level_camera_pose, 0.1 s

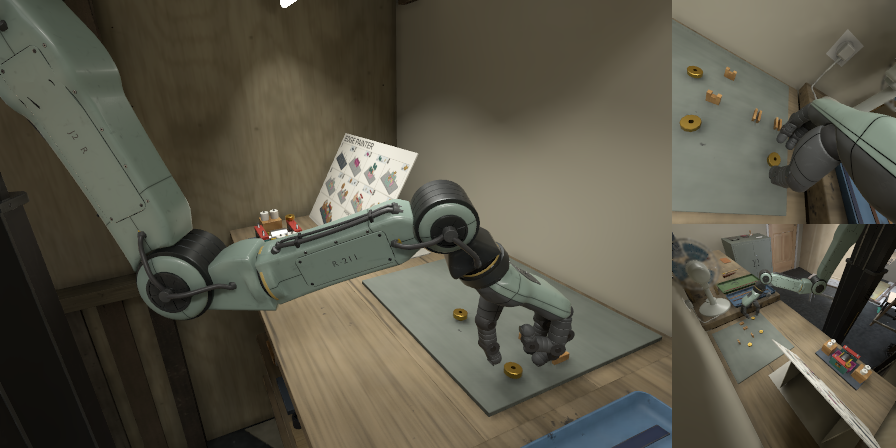R 236 393 451, 0 100 0, 100 0 8, 41, tips 19 26 148, 31 86 150, 8 86 150, -13 49 79. Base. Camera 1277, -2 37 93, 100 7 0
R559598363500600500600500508041t500500500i500500500m500500500r500500500 B500500500

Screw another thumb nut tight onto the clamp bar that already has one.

Rt500499501m500499500r500500499
